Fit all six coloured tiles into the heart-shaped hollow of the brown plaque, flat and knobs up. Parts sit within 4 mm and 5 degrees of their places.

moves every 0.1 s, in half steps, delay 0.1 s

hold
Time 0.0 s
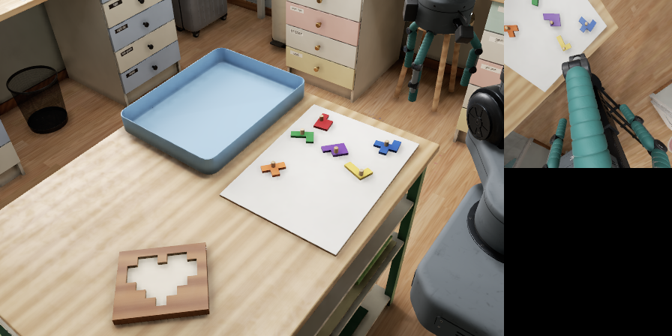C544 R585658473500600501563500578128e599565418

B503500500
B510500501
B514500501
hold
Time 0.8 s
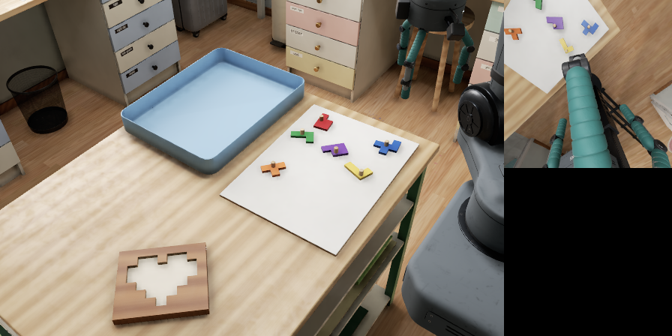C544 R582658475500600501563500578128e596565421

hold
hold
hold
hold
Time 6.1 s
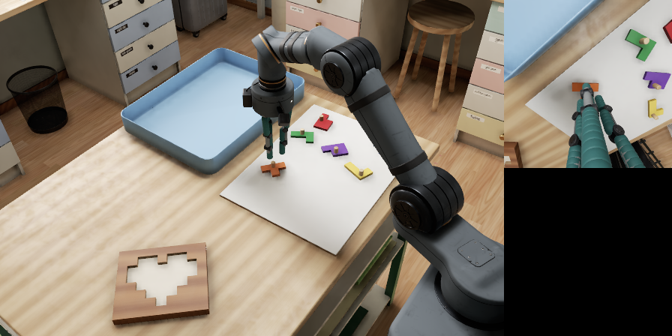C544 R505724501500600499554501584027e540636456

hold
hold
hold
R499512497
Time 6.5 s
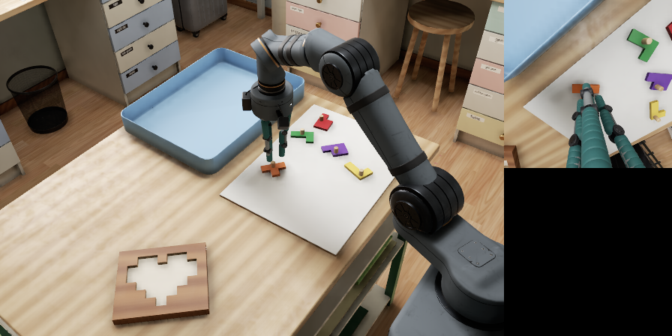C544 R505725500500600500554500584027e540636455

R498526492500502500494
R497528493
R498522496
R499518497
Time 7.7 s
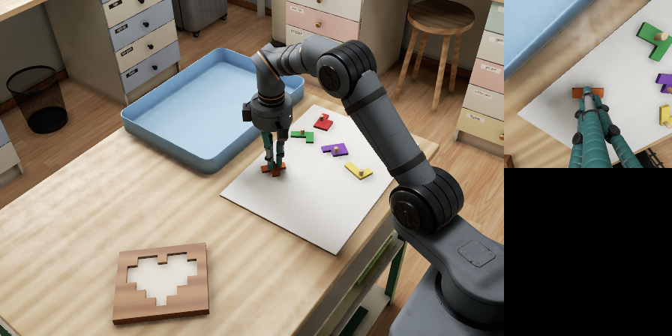C544 R505733499500600500554500584012e539637456

hold
hold
R500500500500500500495
hold
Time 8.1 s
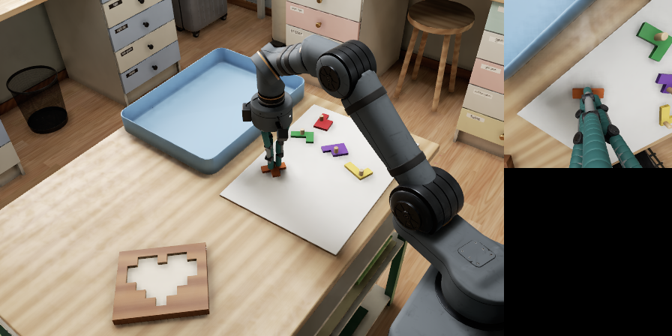C544 R505733499500600500554500584011e539637456

R500498500
R500492500
R500480500
R500468500
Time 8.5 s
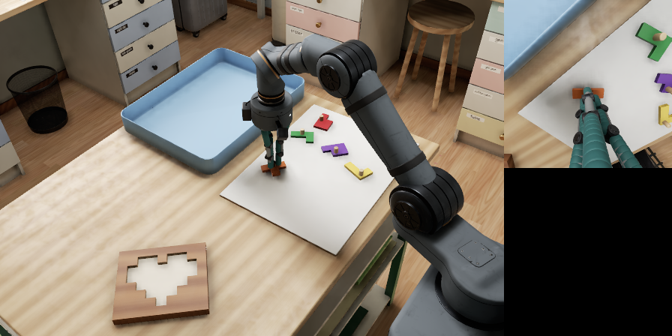C544 R505731499500600500554500584011e539637456

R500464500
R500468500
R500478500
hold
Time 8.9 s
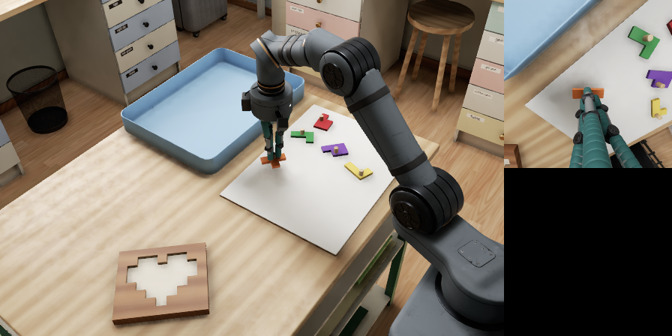C544 R505724499500600500554500584011e540635454

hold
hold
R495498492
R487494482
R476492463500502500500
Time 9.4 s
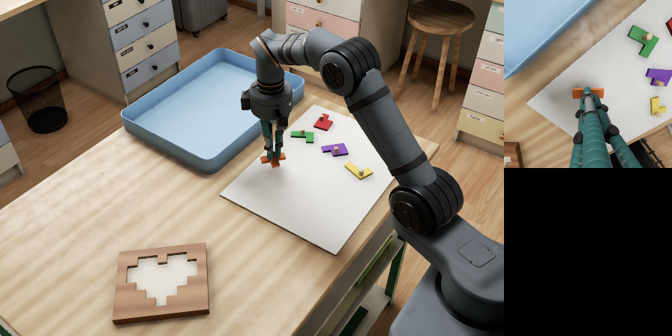C544 R504723498500600500555500584011e540634454

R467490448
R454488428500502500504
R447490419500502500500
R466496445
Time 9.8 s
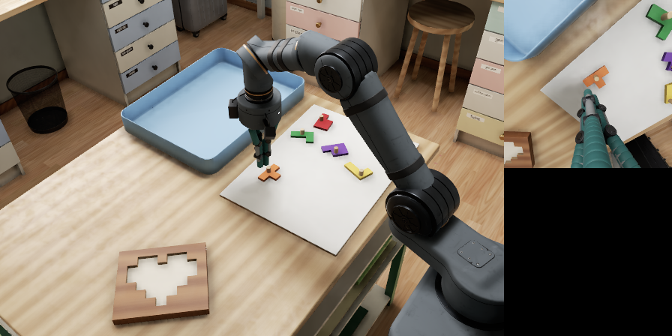C544 R496721485500600500556500583004e537631447

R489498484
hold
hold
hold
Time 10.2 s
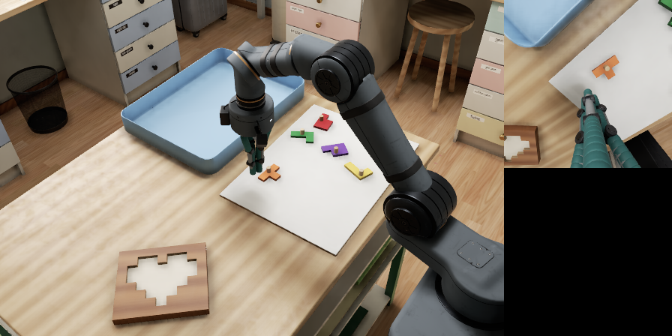C544 R493721481500600500556500583004e534629442

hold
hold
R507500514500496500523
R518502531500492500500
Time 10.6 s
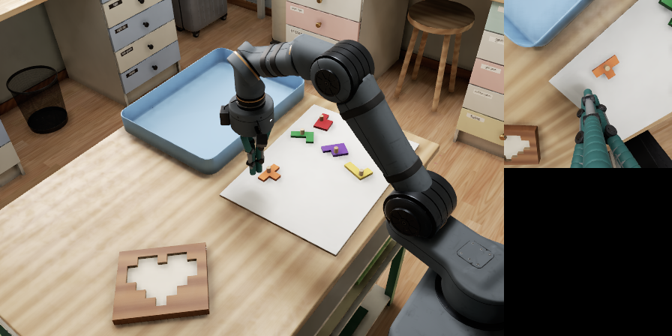C544 R493721481500600500556500583004e534630443

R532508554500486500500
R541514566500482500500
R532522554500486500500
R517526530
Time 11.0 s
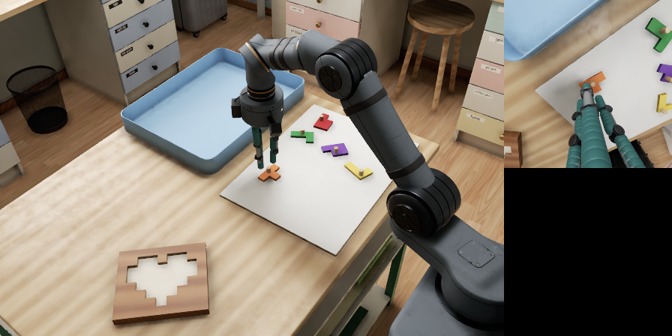C544 R500723492500600500547500588027e537632449

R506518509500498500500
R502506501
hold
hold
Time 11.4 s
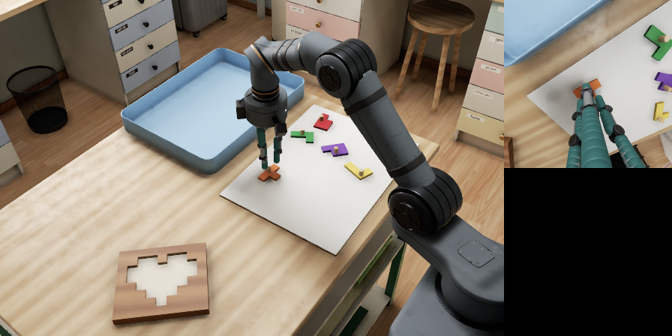C544 R501726495500600500545500589027e538634452

R499510497
R500522496500500500494
R501524498
R501522498
R500518500
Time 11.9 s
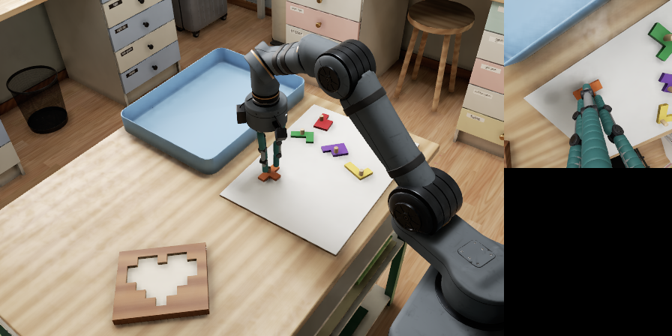C544 R501729494500600500545500589021e537635453

R500514500
R500508500
hold
hold
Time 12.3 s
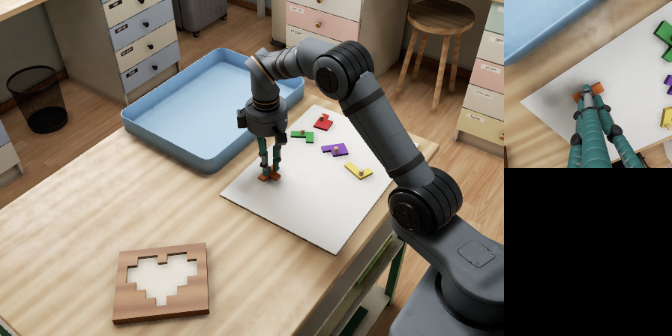C544 R501733494500600500545500589021e537636453

R500500500500500500487
hold
hold
hold
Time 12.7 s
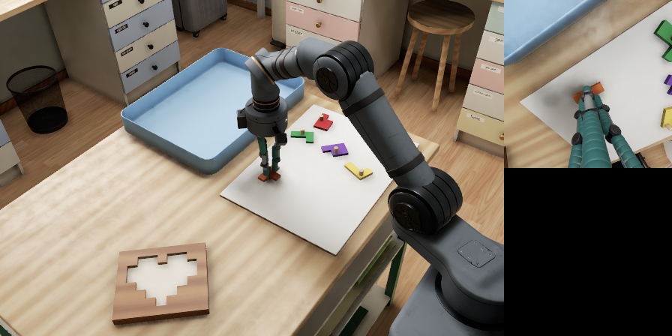C544 R501733494500600500545500589013e537636453

hold
hold
hold
R500494500500500500495
R500486500
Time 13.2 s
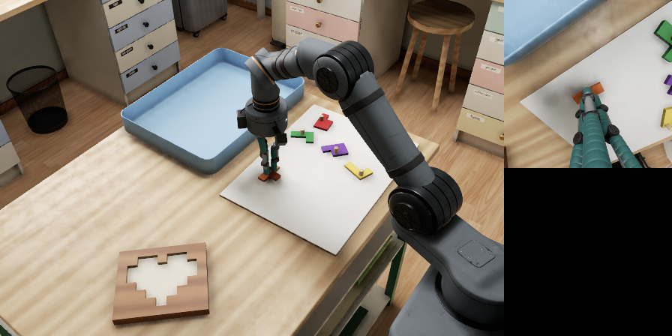C544 R501733494500600500545500589011e537636453

R500474500
R500464500
R500464500
R500472500
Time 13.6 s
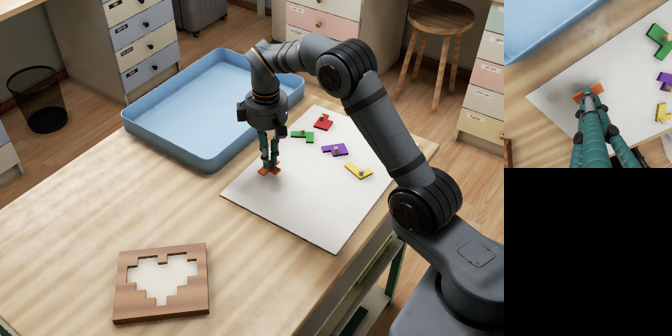C544 R501726494500600500545500589011e538634452

R500484500
hold
hold
hold
R494498491
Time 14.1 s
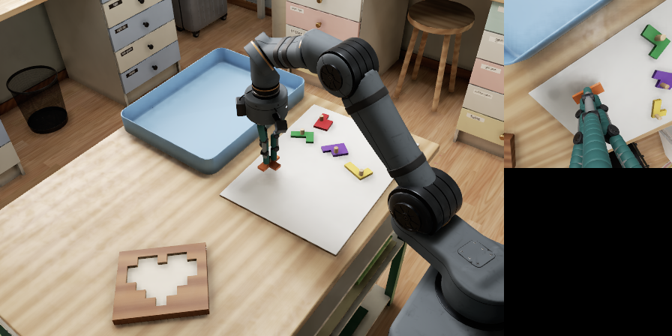C544 R502723494500600500545500589011e538633452

R487494480500504500500
R474490459500508500500
R462490440500512500500
R447488419501520498500
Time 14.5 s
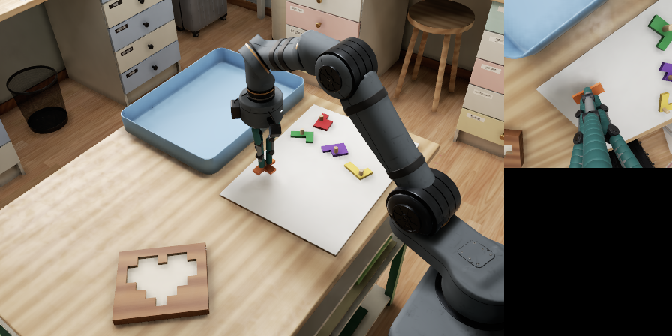C544 R497722488500600500549500587011e537632449

R438490403501526498500
R432494395500530500500
R431498392500532500500
R430502391498534499500
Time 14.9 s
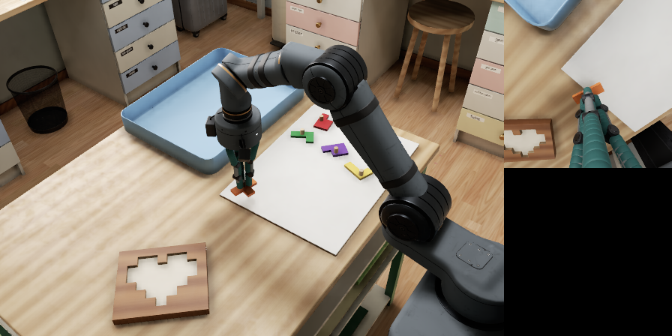C544 R484720467500600500566500576011e530628436

R429504388498534499500
R429506388499534502500
R431506392501534503500
R432508395500532500500
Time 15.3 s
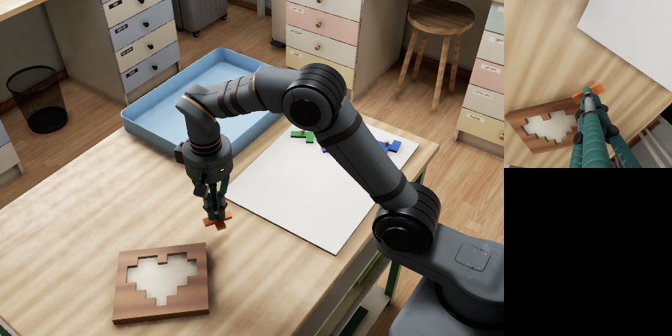C544 R468721443500600500583500556011e520628422

R434510399500528500500
R443512414500522500500
R456510431499516502500
R471508456499510502500
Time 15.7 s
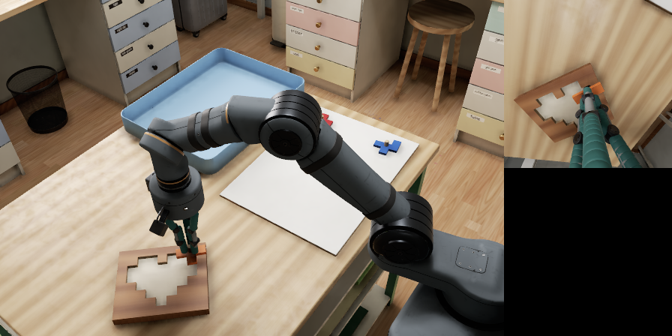C544 R455724422501600500592499539011e510632409

R482506472499506502500
R491504487
hold
hold
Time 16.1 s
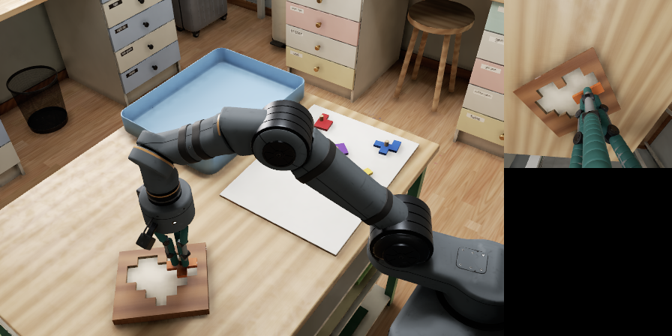C544 R452725417500600500593500536011e507634405

hold
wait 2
R497502498
R495504497500502500500
R495506497
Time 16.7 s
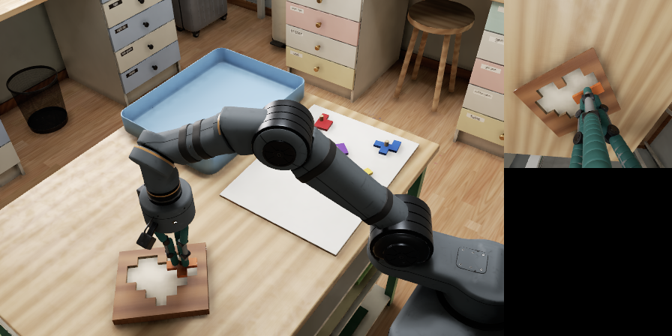C544 R452725417500600499593500536011e506634406

R495508497501500503500
R497510498
R500510500
R500512500
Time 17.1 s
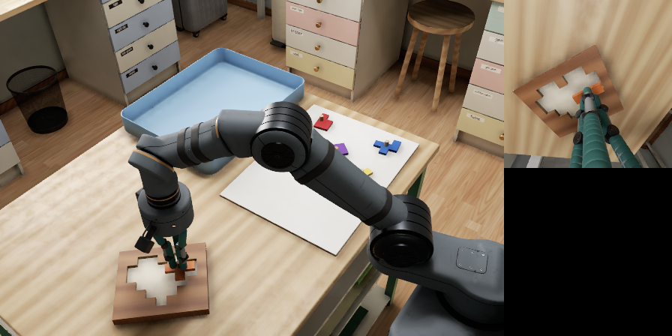C544 R451727416499600500594501535011e506635405

R500512500
R500510500
R500510500
R500510500
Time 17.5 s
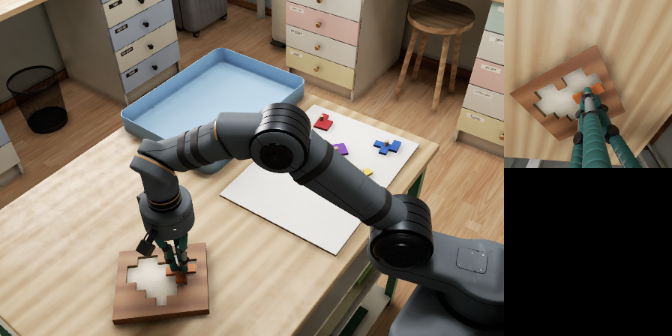C544 R451729416499600500594501535011e505635405

R503508499
R503508499
R501508498
R501506498
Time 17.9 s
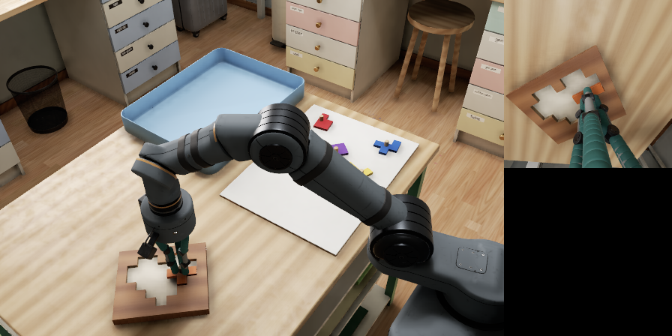C544 R451731416499600500594501535011e505636405

R500504500
hold
hold
R500502500498500499510
hold
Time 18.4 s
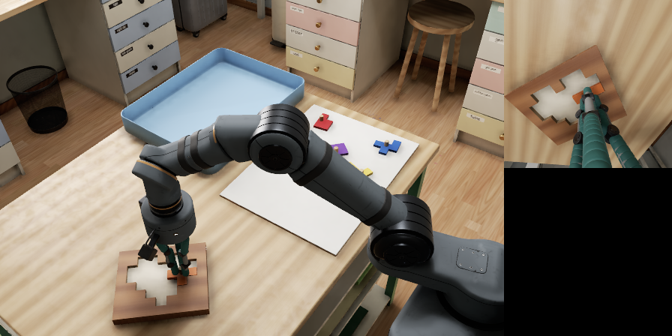C544 R451732416499600500594501535011e505636405

hold
hold
hold
hold
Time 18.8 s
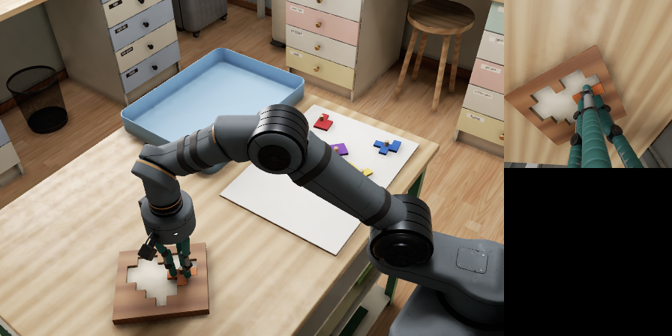C544 R451732416500600499594501535021e505636406

R500490500500500500506
R502478501502502501500
R506458506500506504500
R515440514499514509500
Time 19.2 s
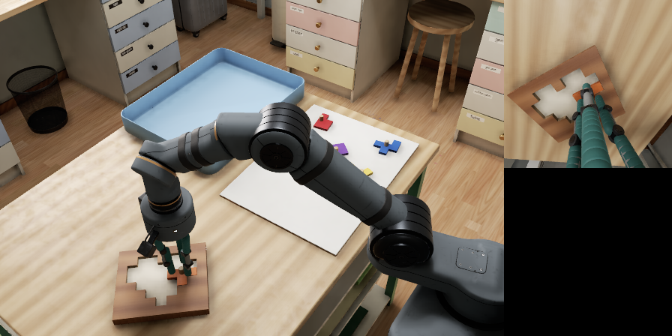C544 R451729416499600500594501534027e506635405

R533430533497528519500
R551426550495538530500
R568432565491548537500
R575442572489554540500
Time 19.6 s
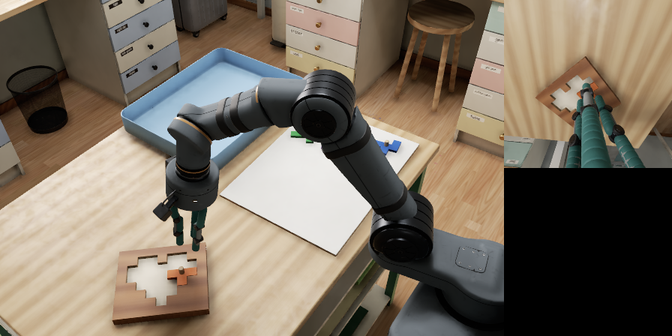C544 R459714424480598499597520512027e522622408

R580454575486556536500
R586462577484558532500
R592472575484560525500
R596480576482562517500e593492496
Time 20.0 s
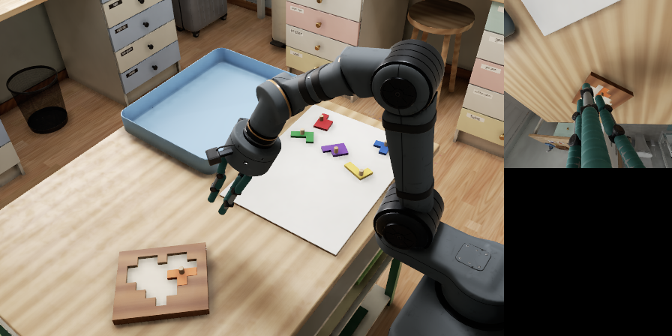C544 R478704441454589504584545468027e553612410

R597488574477564509500
R600496574476564504500
R601504569477564502500
R602508567479564503500
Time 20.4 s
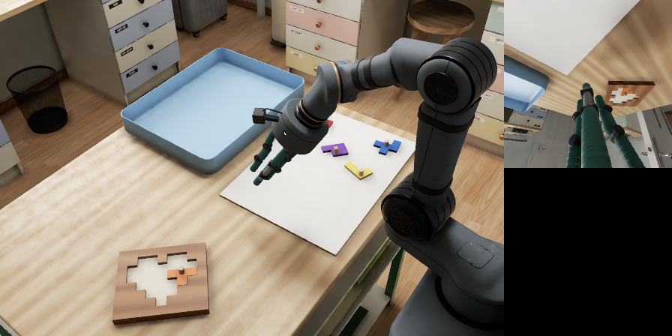C544 R499701457451586513554542427027e570611409

R605514565480562506500
R607522564480562506500
R609528560479562499500
R605534555476560489500
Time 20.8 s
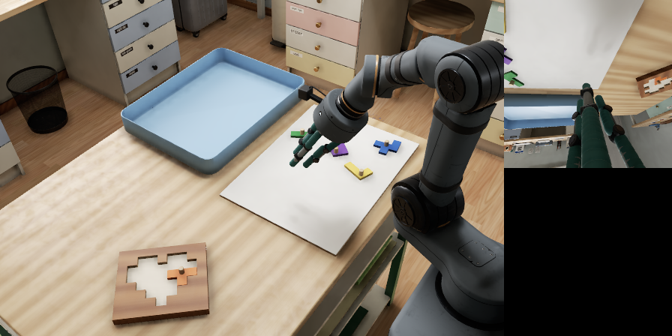C544 R523705471455586522511530405027e577612408

R604540550471556479500
R603544547467552470500
R601550543465548461500
R591554537467542460500
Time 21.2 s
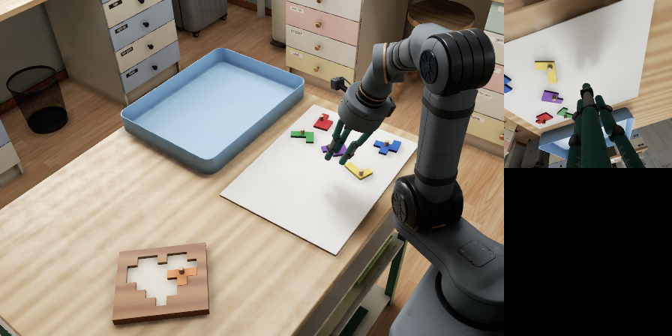C544 R546713482477596515473509404027e573612418

R571556526474534467500
R550554518482526476500
R527540510
R511528505499502494500
